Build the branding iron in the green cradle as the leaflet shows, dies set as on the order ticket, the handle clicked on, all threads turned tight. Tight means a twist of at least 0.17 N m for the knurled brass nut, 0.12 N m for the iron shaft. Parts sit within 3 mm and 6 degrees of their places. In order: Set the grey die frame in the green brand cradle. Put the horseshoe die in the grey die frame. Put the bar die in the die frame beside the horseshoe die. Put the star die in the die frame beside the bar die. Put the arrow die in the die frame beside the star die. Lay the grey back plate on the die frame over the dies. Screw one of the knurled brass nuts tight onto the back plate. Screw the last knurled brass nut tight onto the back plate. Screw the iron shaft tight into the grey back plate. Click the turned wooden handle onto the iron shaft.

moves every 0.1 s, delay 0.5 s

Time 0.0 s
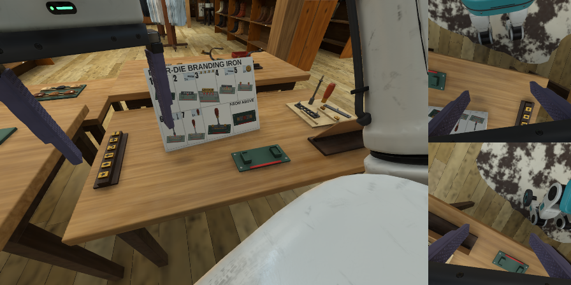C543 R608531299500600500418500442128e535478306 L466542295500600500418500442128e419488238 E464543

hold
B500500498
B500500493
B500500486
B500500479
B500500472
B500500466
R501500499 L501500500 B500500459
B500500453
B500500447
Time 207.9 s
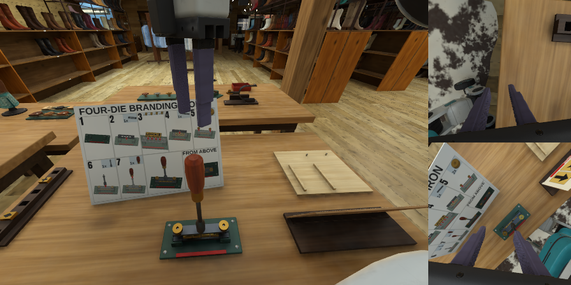C536 R491534317500600499562500421060e562486302 L402589257500600500473500596038e370531189 E476536

hold
hold
hold
hold
hold
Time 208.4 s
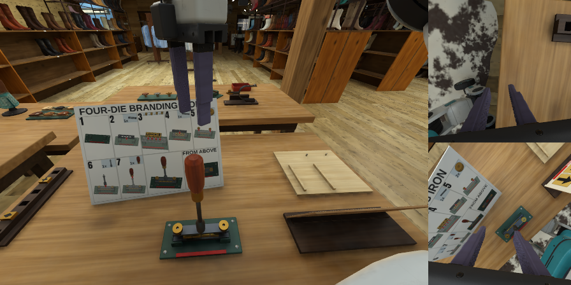C536 R490535319500600500562500421060e561487302 L402589257500600500473500596038e370531189 E476536

hold
hold
hold
hold
hold
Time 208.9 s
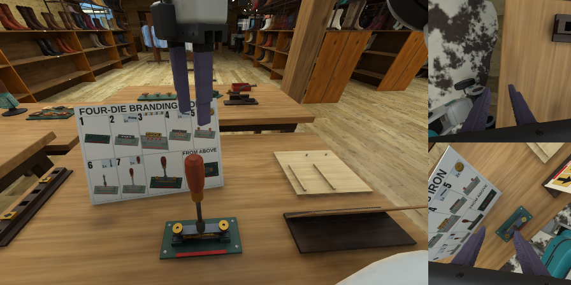C536 R490535319500600500562500421060e561487302 L402589257500600500473500596038e370531189 E476536

hold
hold
hold
hold
hold
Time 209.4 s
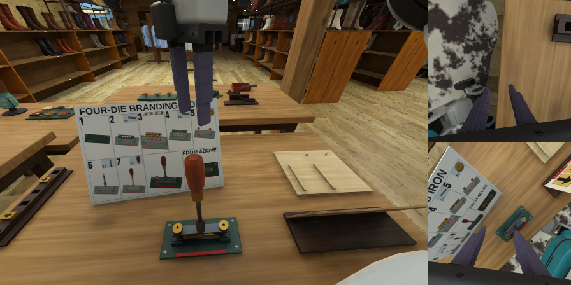C536 R490535319500600500562500421060e561487302 L402589257500600500473500596038e370531189 E476536

done
